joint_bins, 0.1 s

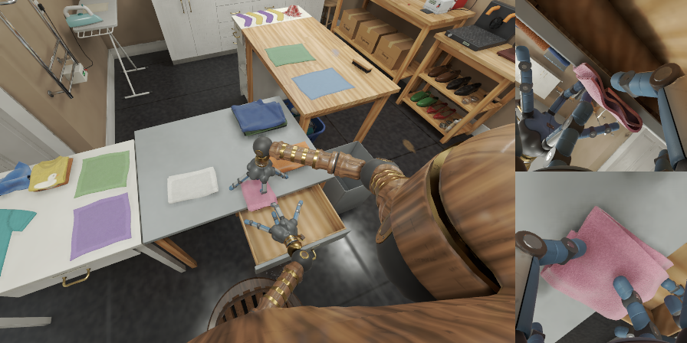R joints 56 50 -104 93 50 -79 -130, 611 -223 841, 0 4 -100, -100 9 0, 56, tips 0 -38 179, 141 0 162, 0 37 179, -144 0 159. L joints 59 -19 -112 60 -100 -57 105, 469 -243 805, 94 0 -33, -33 0 -94, 39, tips 0 30 178, 141 0 162, 0 -29 177, -142 0 161. Torso joints 533. Base. Head -20 56. Camera 101 -28 1765, 52 -19 -83, -34 -94 0

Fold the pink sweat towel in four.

128 128 128 128 128 128 128 76 128 128 128 127 128 129 128 128 128 128 128 128 128 128 128 128 128 128 128 59 128 128 128 128 128 128 128 128 128 128 128 128 128 128 128 128 128 128
